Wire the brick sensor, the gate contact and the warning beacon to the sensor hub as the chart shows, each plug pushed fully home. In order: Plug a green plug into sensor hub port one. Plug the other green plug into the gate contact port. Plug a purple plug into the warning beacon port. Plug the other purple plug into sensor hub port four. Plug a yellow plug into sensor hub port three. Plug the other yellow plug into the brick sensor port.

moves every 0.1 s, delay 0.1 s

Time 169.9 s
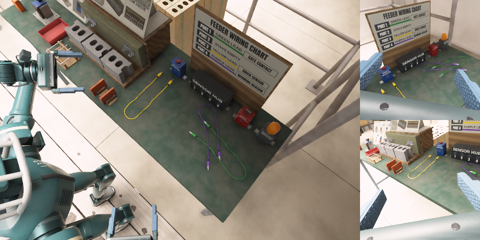C567 R465684255495526597600495506110e457741179 L417658359596523516510528404110e339702394

hold
R500498500 L500498500
R500493500e500493500 L500493500e500493500
R500487500e500487500 L500487500e499486500
R500481500e500481500 L500481500e501481500
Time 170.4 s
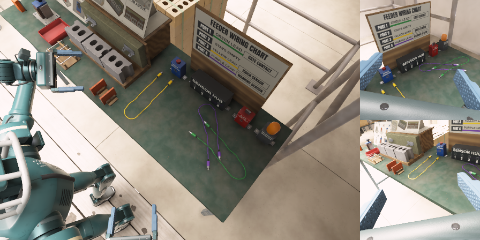C567 R465680255495526597600495506110e458738179 L418655359596523516510528404110e339698394

R500476500e501476499 L500476500e504478500
R500474500e501474499 L500474500e503475500
R500476500e501476499 L500476500e501476500
R500478500e501478500 L500478500e500478500
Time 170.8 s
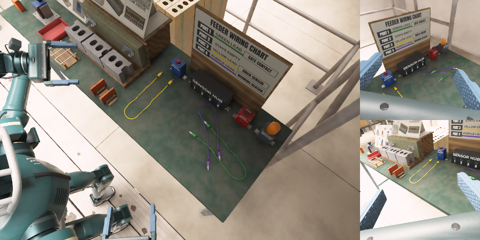C567 R465670255495526597600495506110e458727178 L418644359596523516510528404110e340688394

R500481500e500481500 L500481500e499481500
R500480500e500481500 L500481500e500481500
R500480500e500480500 L500480500e500481500
R500480500e500480500 L500480500e500480500
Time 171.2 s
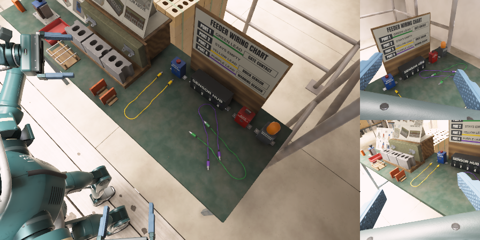C567 R465661255495526597600495506110e458718178 L418636359596523516510528404110e340680394

R500481500e500481500 L500481500e500480500
R500481500e500481501 L500481500e500481500
R500481500e499482501 L500481500e499481500
R500479500e499480500 L500479500e499479500
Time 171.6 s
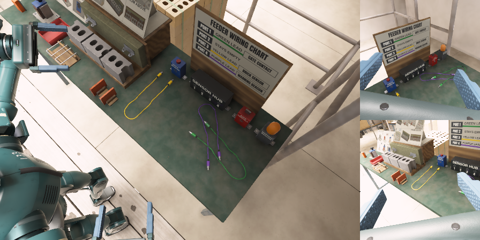C567 R465653255495526597600495506110e458710178 L418627359596523516510528404110e340671394

R500480500e499480500 L500480500e498479500
R500485500e498485502 L500485500e495483500
R500491500e498492502 L500491500e496489500
hold
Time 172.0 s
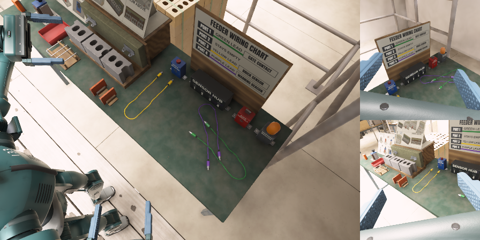C567 R465646255495526597600495506110e457703179 L418621359596523516510528404110e339664394

hold
hold
hold
hold
L500500500 B505498503
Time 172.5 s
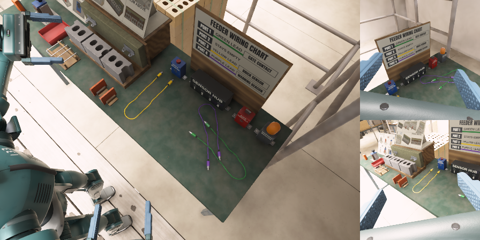C567 R465646255495526597600495506110e457703179 L418621359596523516510528404110e339664394

B514493509
B525488515
B535484521
B544480527
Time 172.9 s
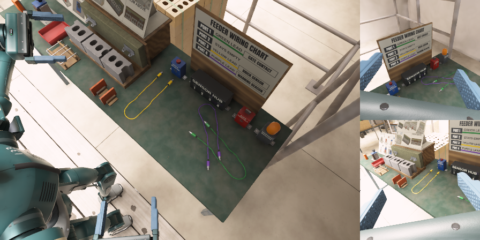C567 R472646259492526596599495509110e471703184 L422621362595523519513528405110e344664394

B550477531
B556475534
B560473536
B560473537
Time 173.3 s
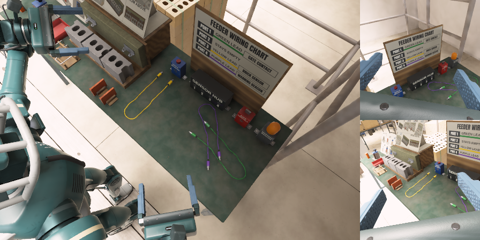C567 R497646273483526595598495519110e504703199 L437621370593523529522528406110e356664395

B558474536
B556475534
B551477531
B545480528
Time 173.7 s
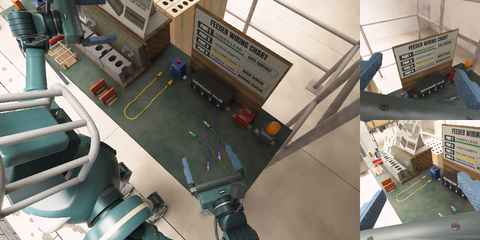C567 R522646291473526593596495529110e536703217 L452621382590523538532528409110e368664398

B536484523
B526488516
B515492509
hold
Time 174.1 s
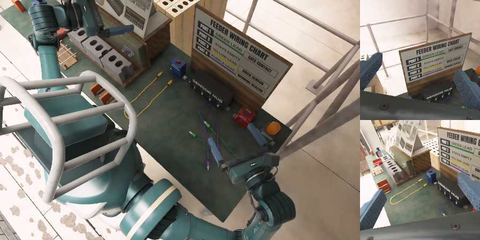C567 R536646303467526591594495535110e551703228 L460621389587523543537528411110e375664399

hold
hold
hold
hold
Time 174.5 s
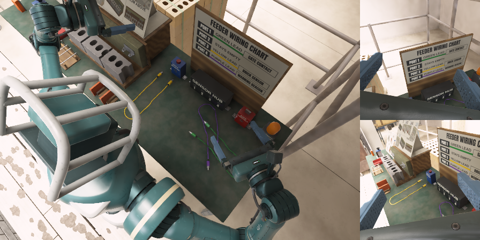C567 R535646303467526591594495535110e551703228 L460621389587523544537528411110e374664399

hold
hold
hold
hold
R500500502500499500500
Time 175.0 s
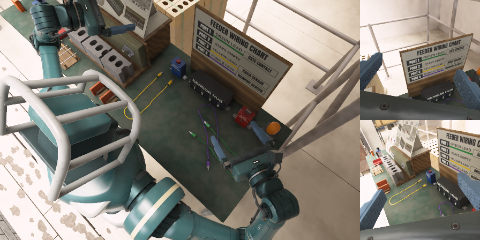C567 R536646303467526591594495535110e551703228 L460621389587523544537528411110e375664399

R499501505500498500500
R498502508500496500500
R498502510500495501500e502499504
R497503513501494501500e502498503
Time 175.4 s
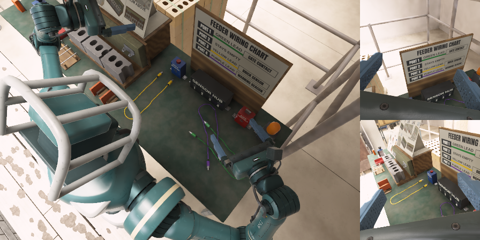C567 R535647306463526589592495539110e552703230 L460621389587523544537528411110e375664399

R496504516501493501500e502498504
R496506518501492501500e502498506
R495507521500491502500e503498507
R495509523500491502500e504497508
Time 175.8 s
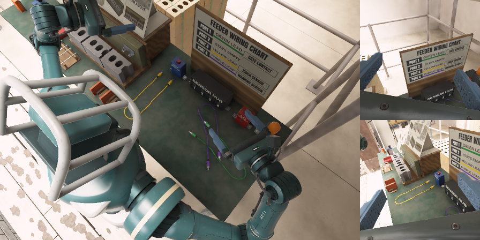C567 R534649313453524585587496549110e553702232 L460621389587523544537528411110e375664399

R495511526501491502500e504497508
R494514528501491503500e503498508
R494516529500491503500e504495508
R494520531500492503500e504495509
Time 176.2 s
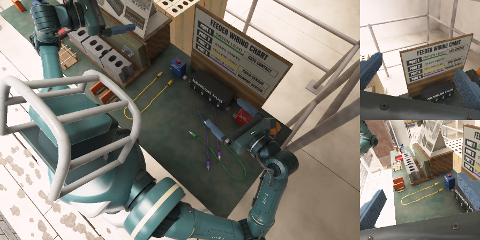C567 R531654324441522578580499561110e555700236 L460621389587523544537528411110e375664399

R494524531500493503500e504495509
R494528532499494503500e503497509
R495531531499495502500e503496509
R495536531498496502500e504494508
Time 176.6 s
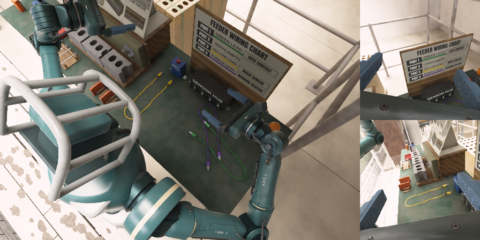C567 R529665338432520571573503568110e556699240 L460621389587523544537528411110e375664399

R495540530498498501500e504494507
R496544528497499500500e503495507
R498547524496500499500e503494507
R499551521496501498500e503493506
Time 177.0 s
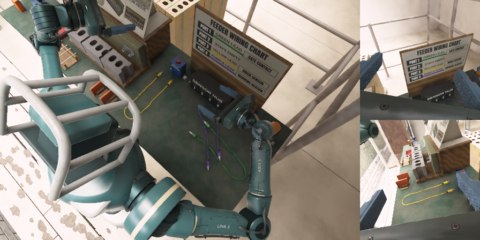C567 R527683351430522568570507571110e557696244 L460621389587523544537528411110e375664399

R501554518496501497500e503493506
R503554514495502496500e503494506
R504555510495502495500e503494506
R506554506495502494500e502495505
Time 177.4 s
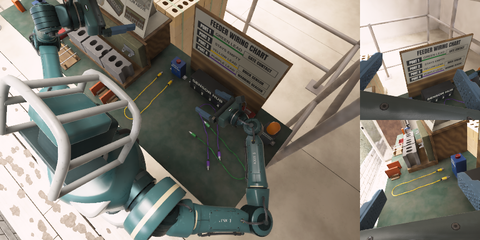C567 R528706358432530567572508569110e559694247 L460621389587523544537528411110e375664399

R508552502495503493500e502494503
R509550498494503493500e502494502
R510547495494502492500e502494502
R510542494495502492500e502494504
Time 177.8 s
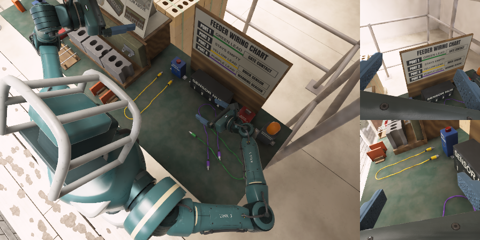C567 R531728358438541567575506566110e559692249 L460621389587523544537528411110e375664399

R511538493496502493500e502494503
R510532493496501494500e502495503
R510528492496501494500e502495503
R508522493497501495500e501497502
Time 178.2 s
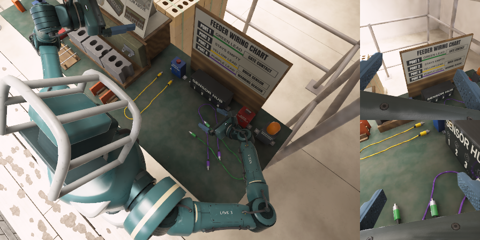C567 R536744355444551565577502564110e560690250 L460621389587523544537528411110e375664399

R507516494498500496500e500499500
R504511496e500499501
R501506498499500499500
hold
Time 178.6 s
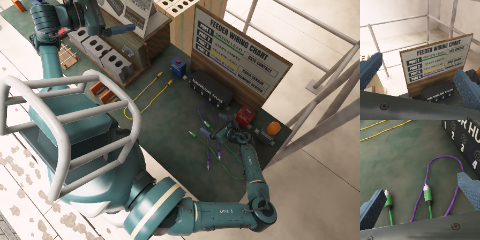C567 R538750353447555564577500564110e560689250 L460621389587523544537528411110e375664399

R500500500
hold
hold
R500508502500501500460
R500517504500501500460
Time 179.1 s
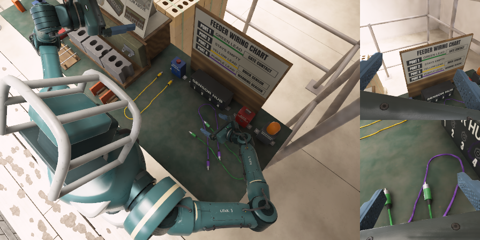C567 R538750353447556564577500564110e560690251 L460621389587523544537528411110e375664399

R499525506500501500460
R498528507500501500460
R497524506500501500460
R498518505500501500460
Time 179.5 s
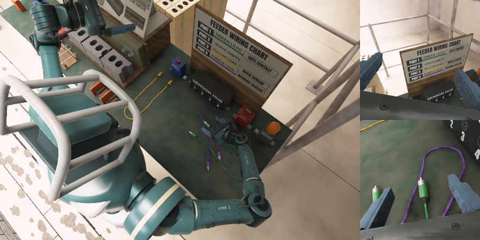C567 R538761356448556565578500563074e557697255 L460621389587523544537528411110e375664399

R499512503500501500460
R498508502500500500460
hold
hold
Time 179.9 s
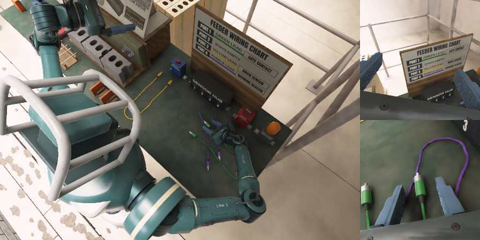C567 R537765357448556565578500562038e556699256 L460621389587523544537528411110e375664399

R501502500500500500466
hold
hold
hold
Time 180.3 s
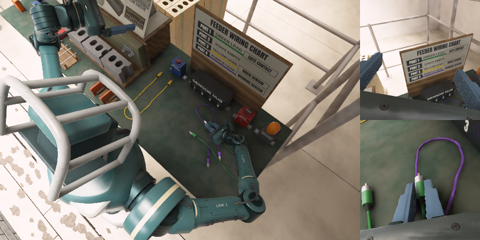C567 R537765357448555565578501563014e556700256 L460621389587523544537528411110e375664399

hold
hold
hold
hold
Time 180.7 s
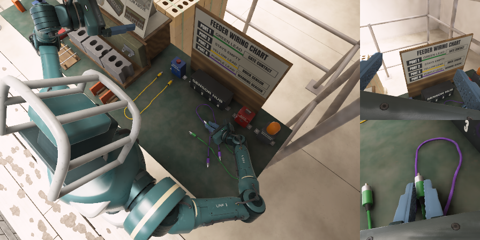C567 R537765357448555565578501563013e556700256 L460621389587523544537528411110e375664399

hold
hold
R502502499
R507501493
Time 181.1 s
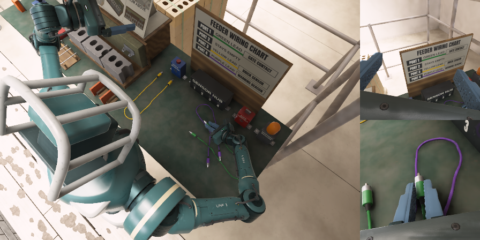C567 R537765357448555565578501563013e556700256 L460621389587523544537528411110e375664399

R512498487500501499500
R511486486500504499500
R506472493500507500500
R498465506499514500500
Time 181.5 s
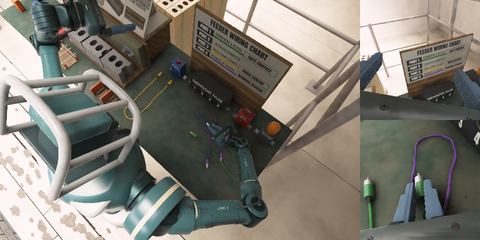C567 R541761353451556567581500559013e558695249 L460621389587523544537528411110e375664399

R489466517499521500500
R485473521499522500500
R485483519500519501500
R487490517500517501500e502448547
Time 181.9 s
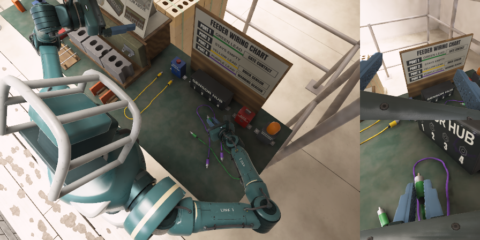C567 R536749359471556578594500535013e562677256 L460621389587523544537528411110e375664399

R489494516500517500500e495453551 Le500501500
R488496519499522499500e486461559
R483499525500528499500e480480561
R480500528500532499500e476504558
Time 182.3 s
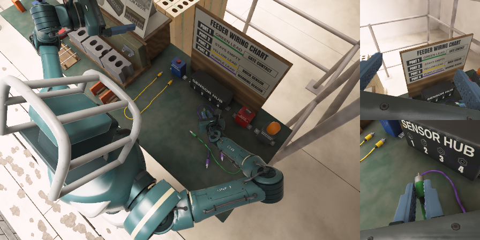C567 R530745368495555583600501506013e557662279 L460621389587523544537528411110e374664399

R477502528499533499500e475526550
R474501529499533500500e471538546
R473502530499533500500e461538549
R472507533500530500500e450534551
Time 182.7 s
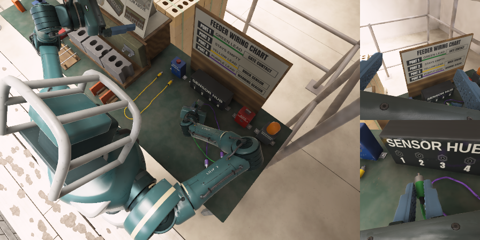C567 R520746380534555576591500459013e544674300 L460621389587523544537528411110e375664399

R471516535500525500500
R480521534500517500500
R494522531
R504517525
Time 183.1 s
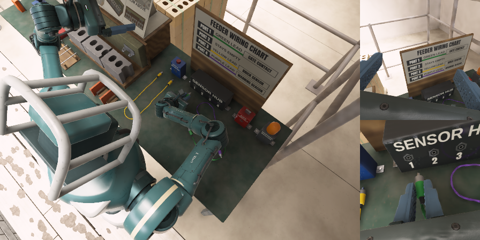C567 R511753394557555561574499432013e524687315 L460621389587523544537528411110e375664399

R508508517
R507502510
hold
hold
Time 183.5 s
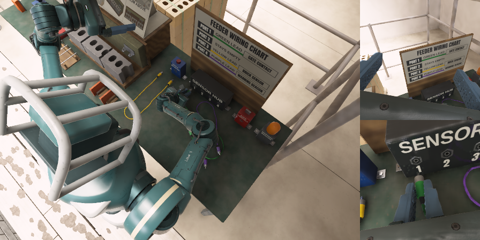C567 R513756400557555561574499433013e521689315 L460621389587523544537528411110e375664399

hold
hold
R501500501501500500500
R503499502501501500500
R504499503
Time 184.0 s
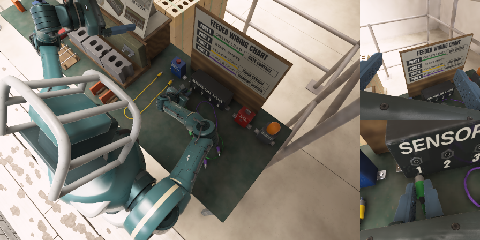C567 R514756401556555562574500433013e522689315 L460621389587523544537528411110e375664399

R503499504
R503499504
R502499503501500499500
R502499503
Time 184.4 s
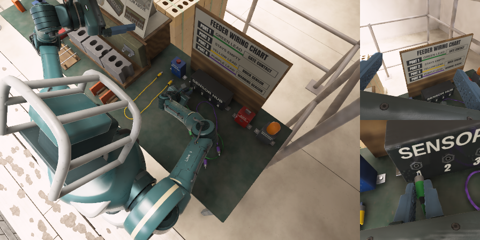C567 R515755402557554561573500432013e521689315 L460621389587523544537528411110e375664399

R503499503
R504499504500501500500
R503499504
R502499504
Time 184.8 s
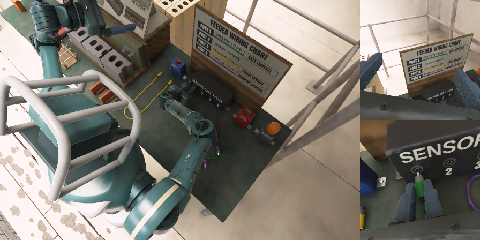C567 R517755404558554561573500431013e520689316 L460621389587523544537528411110e375664399

R503499504
R504500503
R504500504
R505500505
